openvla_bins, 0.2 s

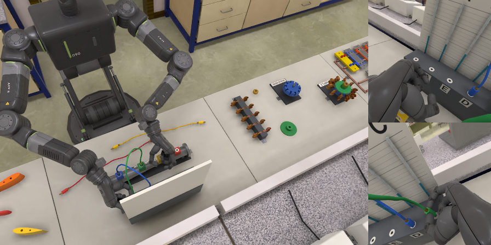R -184 279 988, 82 25 52, -2 91 -42, 1, tips 15 35 106, 22 57 108, 6 45 62, -10 42 55, -22 42 50. L -94 182 1063, -23 96 16, -97 -24 6, 13, tips 17 -28 106, 17 -67 108, 6 -43 74, -10 -40 66, -21 -39 59. Base. Camera 1120, 7 -51 -86

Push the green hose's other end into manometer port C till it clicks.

128 126 124 128 128 128 5 126 121 131 127 135 132 128 128 128 128 128 128 128 128 128 128 128 128 128 128 128 34 128 128 128 128 128 128 128 128 128 128 128 128 128 128 128 128 128 128
